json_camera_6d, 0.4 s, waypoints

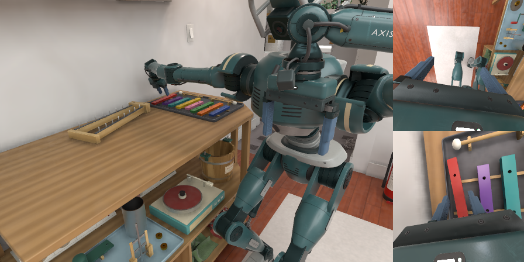R -199 -234 1571, 23 59 77, 84 27 -47, 44. L 192 13 509, 4 91 41, -65 -29 70, 110. Base. Camera 476, -4 -91 -41
{"right": {"position": [-0.199, -0.234, 1.571], "rotation": [0.487, -0.758, 0.434, 0.842, 0.275, -0.465], "gripper": 0.044}, "left": {"position": [0.192, 0.013, 0.509], "rotation": [-0.760, 0.291, -0.581, -0.649, -0.286, 0.705], "gripper": 0.110}, "base": [0.000, 0.000, 0.000]}

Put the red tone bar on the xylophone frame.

{"right": {"position": [-0.207, -0.205, 1.579], "rotation": [0.487, -0.758, 0.435, 0.842, 0.274, -0.465], "gripper": 0.044}, "left": {"position": [0.192, 0.013, 0.509], "rotation": [-0.760, 0.291, -0.581, -0.649, -0.286, 0.705], "gripper": 0.110}, "base": [0.000, 0.000, 0.000]}
